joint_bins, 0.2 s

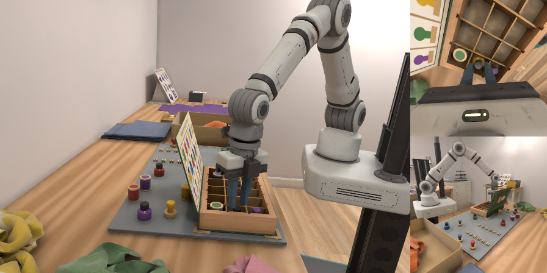R joints -60 38 93 0 48 106, 351 503 73, 0 0 -100, -72 -69 0, 24. Torso joints 452. Camera 286 1101 402, 24 -93 -29, -96 -27 7

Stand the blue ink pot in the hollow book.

135 116 143 128 125 121 56 128
